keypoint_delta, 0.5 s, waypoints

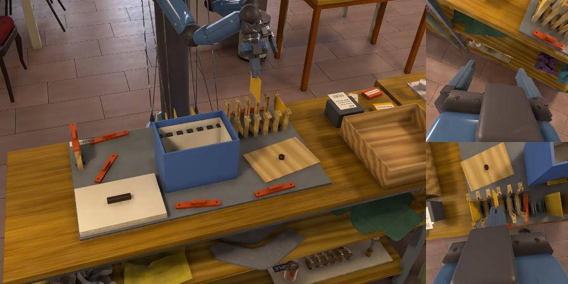R 182 940 1498, 14 87 -47, -96 0 -29, 2. L 264 1058 1870, 34 77 -54, -85 0 -53, 94. Base. Camera 1200, 1 65 76, 100 -2 0

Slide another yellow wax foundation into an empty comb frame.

R576526516505498497497499495 L500500500
